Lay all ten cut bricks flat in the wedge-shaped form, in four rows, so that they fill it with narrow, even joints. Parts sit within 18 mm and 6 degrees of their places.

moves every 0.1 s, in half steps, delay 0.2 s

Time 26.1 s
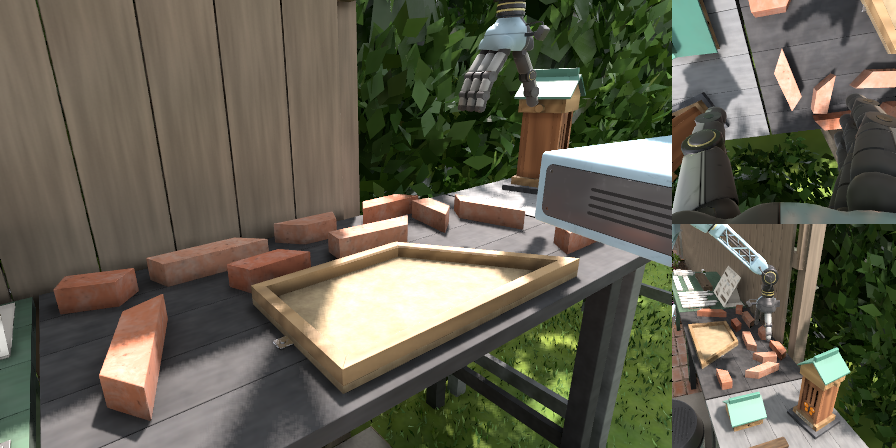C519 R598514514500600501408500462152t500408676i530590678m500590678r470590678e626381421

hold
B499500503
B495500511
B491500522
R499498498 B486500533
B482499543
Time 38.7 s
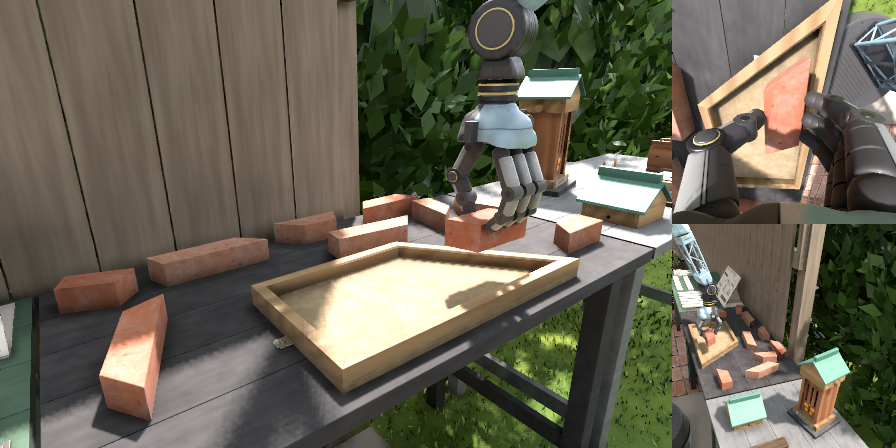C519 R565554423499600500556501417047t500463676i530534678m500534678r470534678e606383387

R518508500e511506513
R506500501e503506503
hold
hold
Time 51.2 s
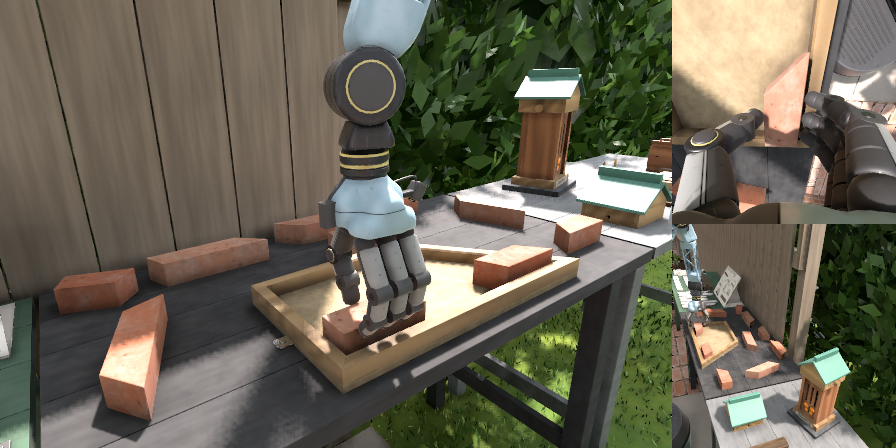C519 R509569379501600500555499417052t500461676i530536678m500536678r470536678e558395381

R409472575t500492500r500508500
R398494587
R397498589
R398498587501500502500
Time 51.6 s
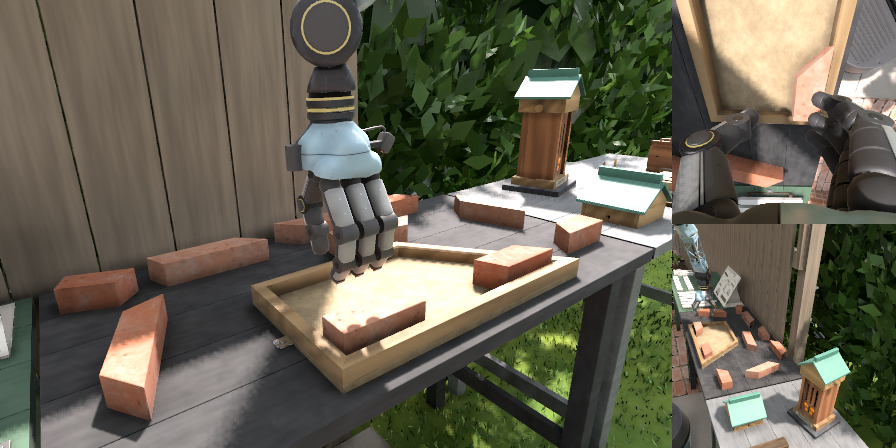C519 R497555390501600500555499417069t500453676i530546678m500546678r470546678e565393385

R397498589
R397498589
R398496587
R398498587
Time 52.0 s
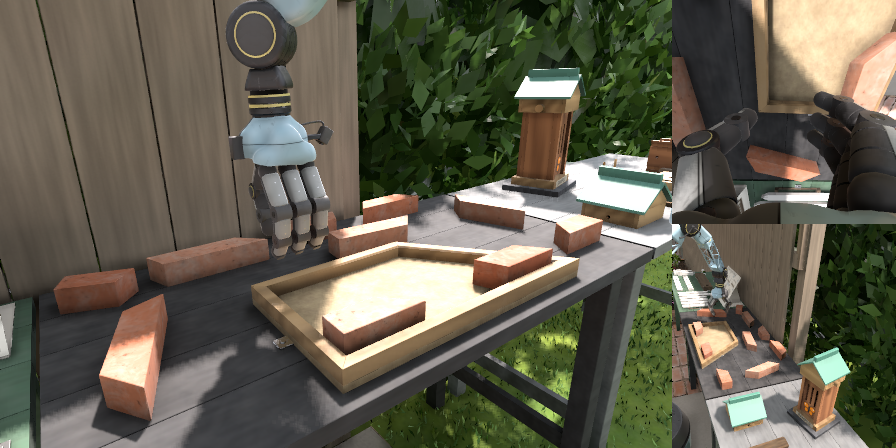C519 R475554410501600499555499417073t500451676i530547678m500547678r470547678e557405396

R398500585
R400508584
R403520582
R415534573
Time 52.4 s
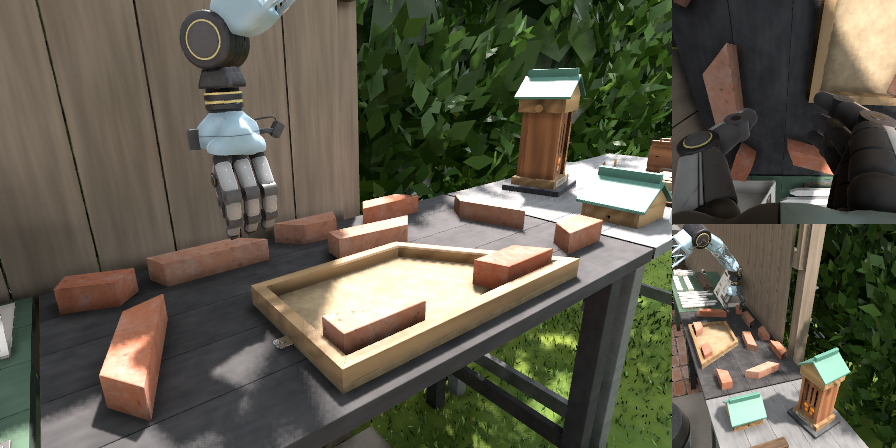C519 R454553429501600499555498417073t500451676i530547678m500547678r470547678e547421405

R428544561
R447540541
R467532525
R485516513
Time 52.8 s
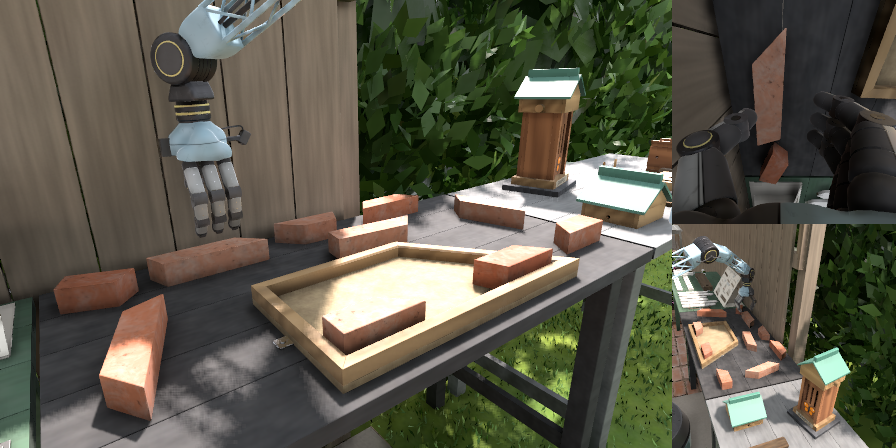C519 R436560446501600499555498417073t500451676i530547678m500547678r470547678e534442410

R495506505
R498500500
hold
hold
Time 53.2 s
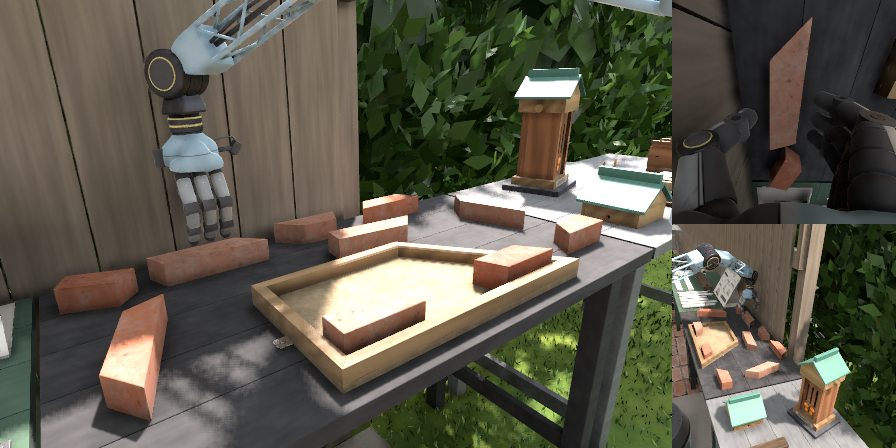C519 R432564449501600500555499417073t500451676i530547678m500547678r470547678e530450410

hold
R502514499t500503500i500497500m500497500r500497500
R503530497t500505500i500495500m500495500r500495500
R503542497
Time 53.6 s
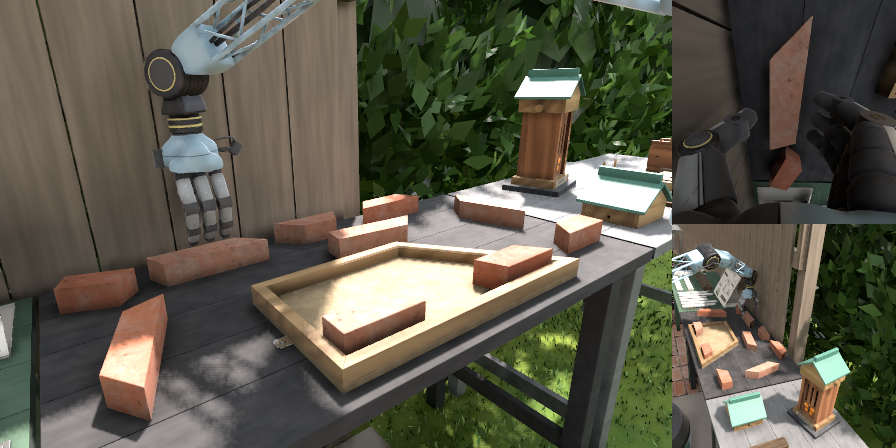C519 R432564449500600500555500417073t500451676i530547678m500547678r470547678e531449410

R501544496t500505500i500495500m500495500r500495500
R502540499t500505500i500495500m500495500r500495500
R500530500t500505500i500495500m500495500r500495500
R500518500t500505500i500495500m500495500r500495500
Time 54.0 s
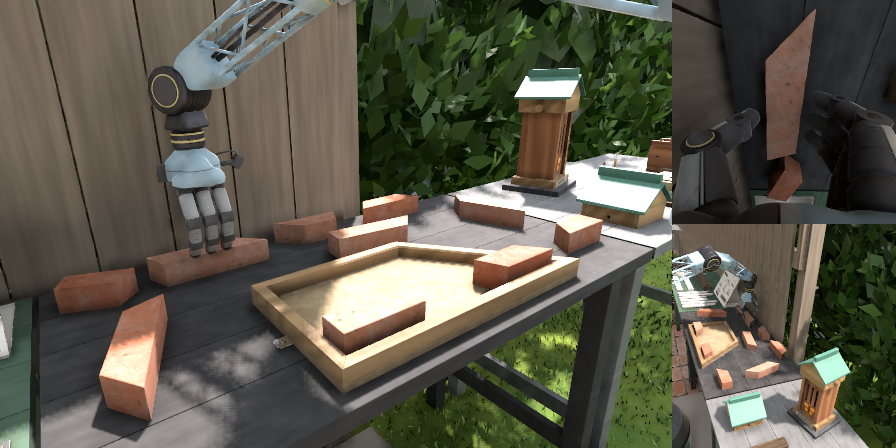C519 R432572449501600500555500417064t500455676i530543678m500543678r470542678e529453411

R500508498t500505500i500495500m500495500r500495500
Rt500505500i500495500m500495500r500495500
Rt500501500i500494500m500495500r500495500
Ri500499500m500499500r500499500
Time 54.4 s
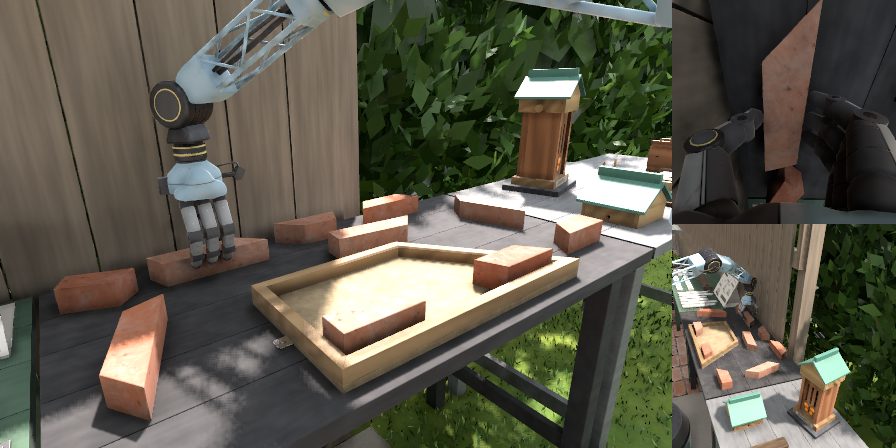C519 R432577448500600500555500417054t500460676i530537678m500537678r470537678e529455411

Rt500512498i500494499m500494499r500495499
Rt500524493i500489497m500489497r500489497
Rt500533488i500483495m500483495r500483495
R500496500t500532489
R500474500t500532489i500482495m500482495r500482495
R502444499502502500500
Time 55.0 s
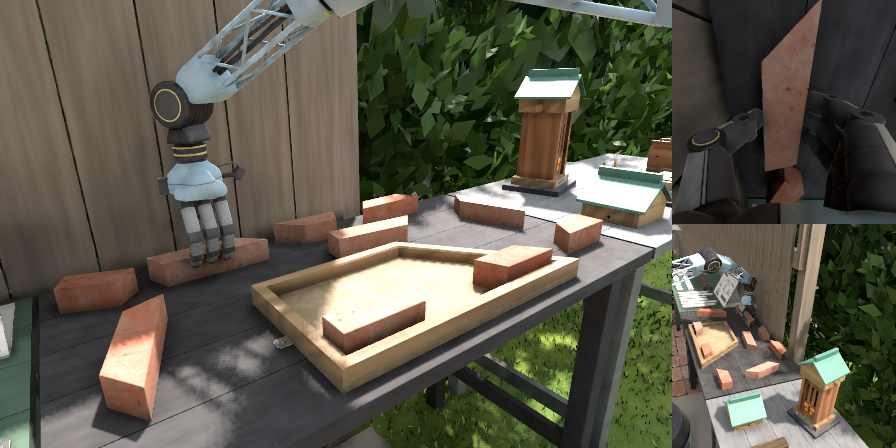C519 R432577448500600500555500417048t500463675i530534678m500534678r470534678e529455411

R507404497501510502500
R516380493500522502500
R542398485500544500500
R568436471500566498500
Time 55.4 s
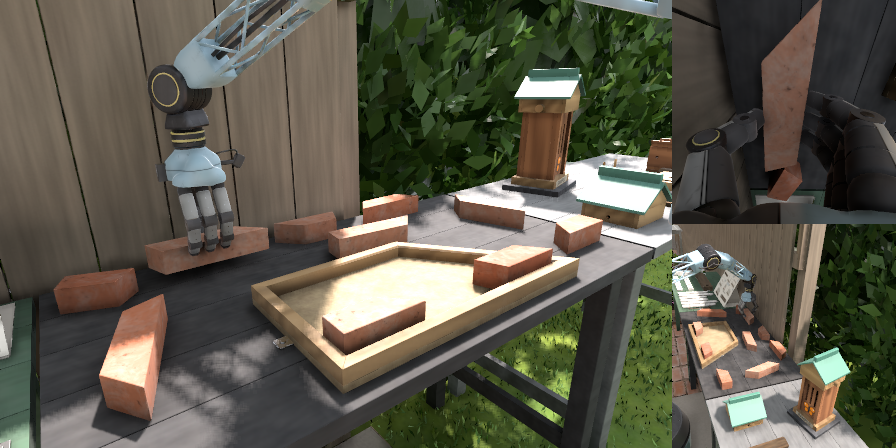C519 R433567448500600501553500415047t500463675i530534678m500534678r470534678e531448410

R587470463500574498500
R593484464498576500500
R595492465498576500500
R595492465499576498500
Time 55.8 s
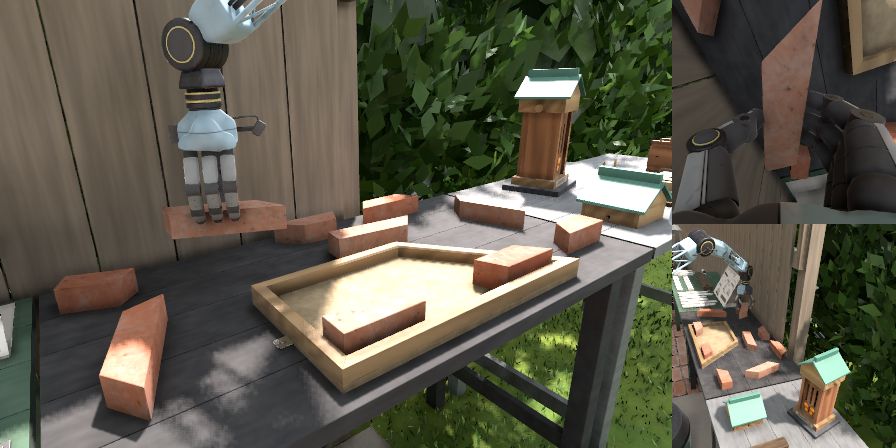C519 R445553443500600501513501401047t500463675i530534678m500534678r470534678e540427404

R593492462500574498500
R593492462500574500500
R595492463498576500500
R595492463499576498500
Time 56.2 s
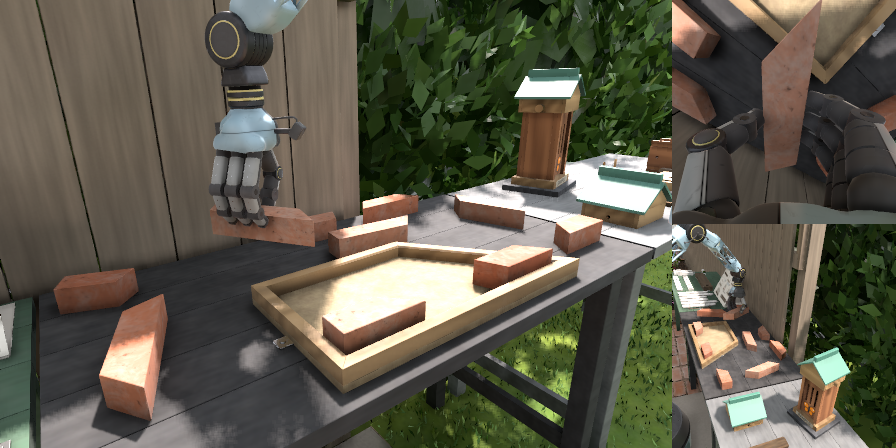C519 R465553434500600501457500410047t500463675i530534678m500534678r470534678e548411395

R593492462499574498500
R593492462500574498500
R595492465500574498500
R593492462498574500500
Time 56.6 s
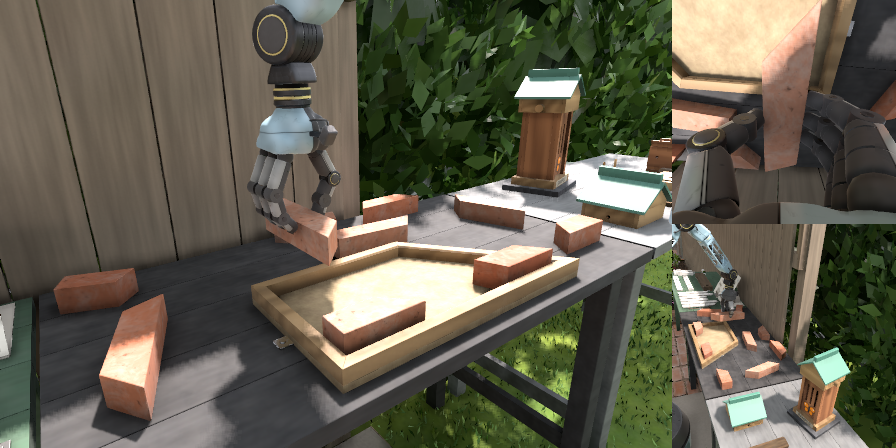C519 R485553426499600500415499447047t500463675i530534678m500534678r470534678e554399385

R593492462498576500500
R593492462500576498500
R593492462500574498500
R593494462499574498500
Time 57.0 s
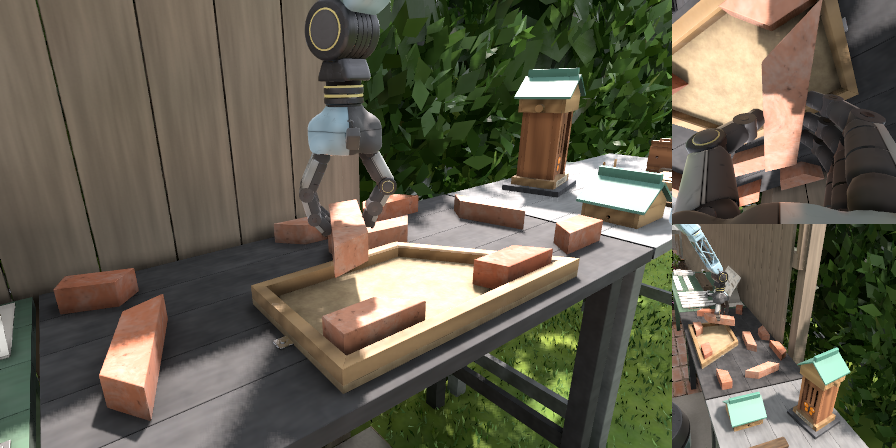C519 R506552417499600500400499502047t500463675i530534678m500534678r470534678e561390374

R593498464499574498500
R591504464500572498500
R582510466500566498500
R570516471500554498500
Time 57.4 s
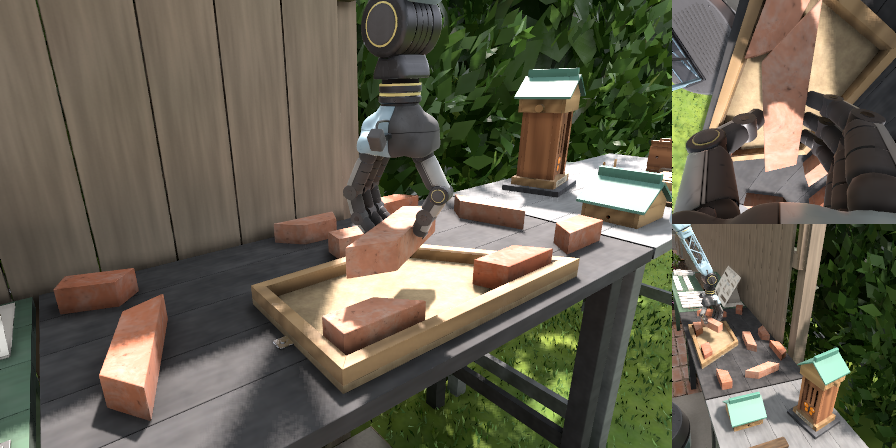C519 R525552409499600501417499555047t500463675i530534678m500534678r470534678e567384365

R552518479499530498500
R536514486498510500500
R520506492
hold
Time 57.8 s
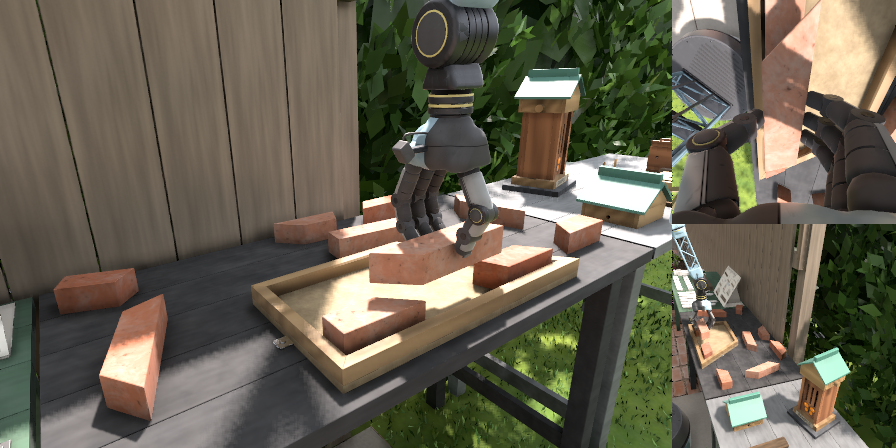C519 R540556402500600501444499583047t500463675i530534678m500534678r470534678e569382362

hold
hold
hold
hold
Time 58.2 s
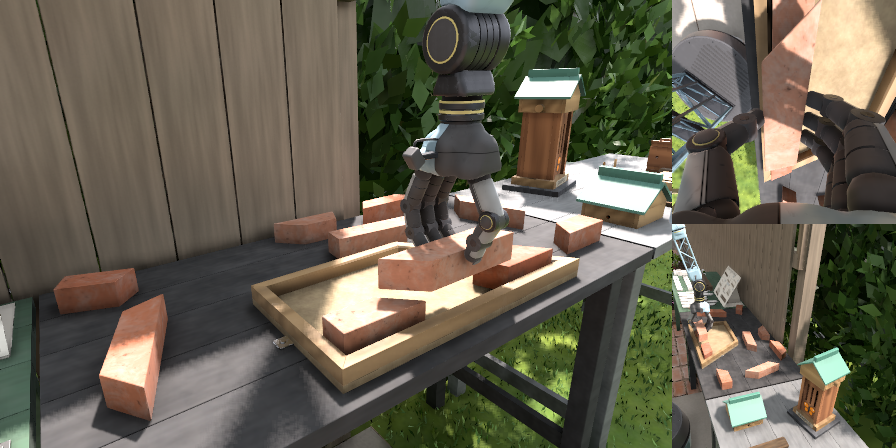C519 R543558401500600501445499583047t500463675i530534678m500534678r470534678e569382363

R496502499
R492510498
R494522499
R498532500
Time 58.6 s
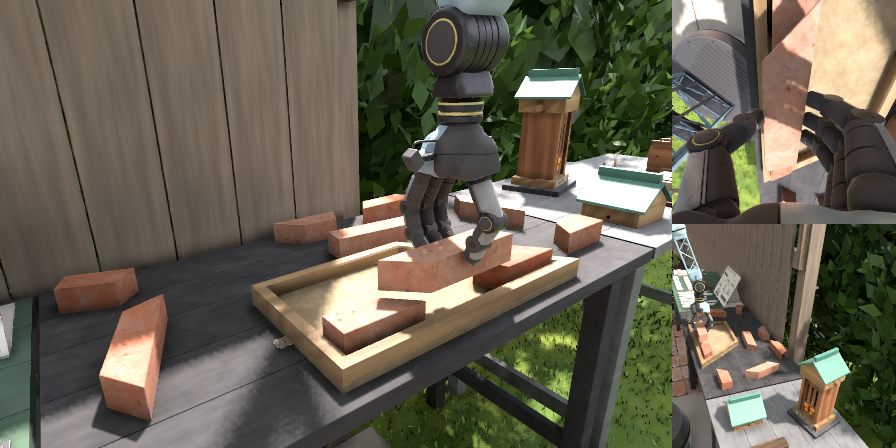C519 R542559401500600500444500583047t500463675i530534678m500534678r470534678e568383364

R500538500
R500540500502500500500
R499536496
R497530493
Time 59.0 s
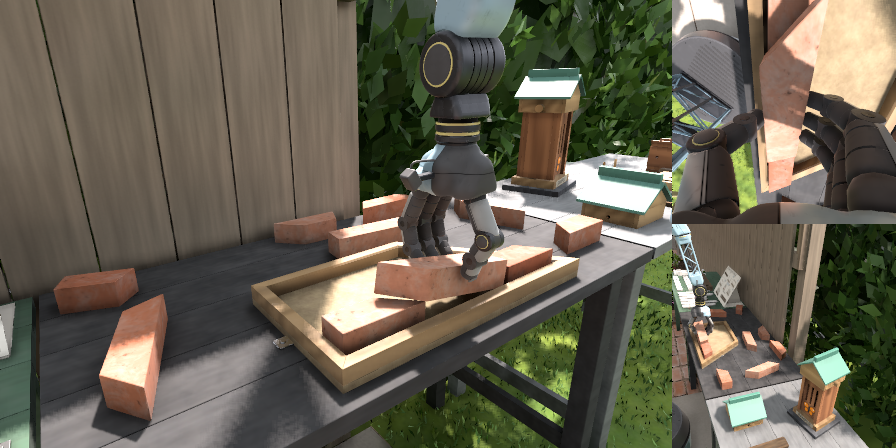C519 R542566402499600500444500583047t500463675i530534677m500534678r470534678e564387370

R497532493
R497534495
hold
hold
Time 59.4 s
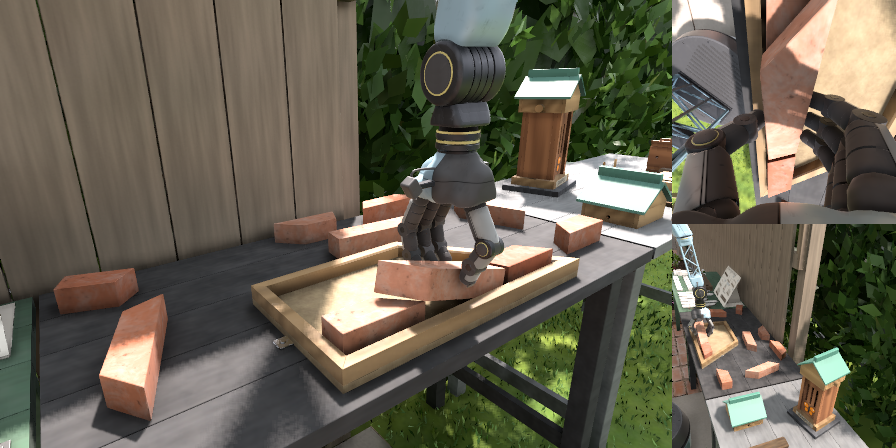C519 R542568402499600500444499583047t500465674i530535677m500536678r470536678e562388373

R499512498
R500494498
R500484500505500497500
R499478498507500496500
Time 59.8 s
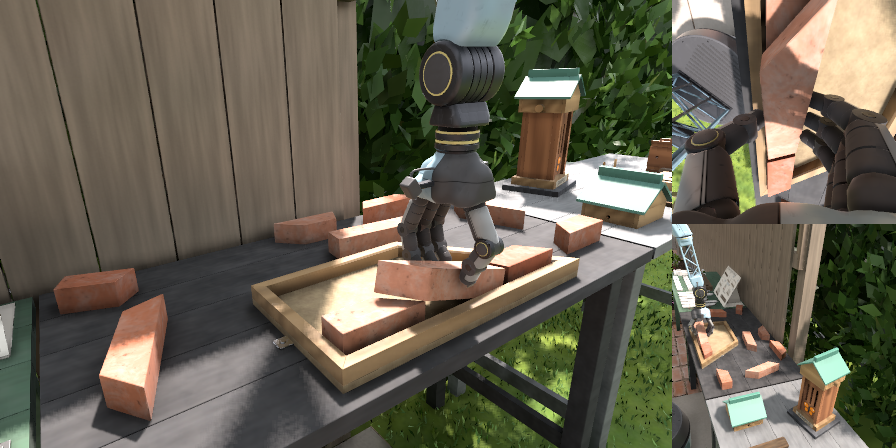C519 R542568402500600500444500583047t500464674i530535677m500535678r470536678e562388372

R497474497512502493500i500483496m500482496r500482496
R498476500512502491500
R496476499512500491500e474496434
R497478497514500491500e478498435
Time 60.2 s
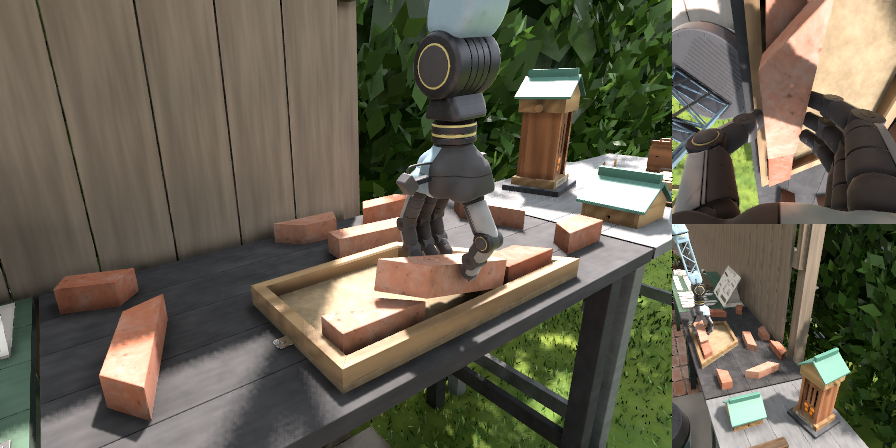C519 R542564402504600506445497583048t500464675i530534678m500535678r470535678e560387364

R497478497514502491500e477502433
R495478497515500489500e475506431
R494480499515500489500e475508432
R496482499512500491500e477510439
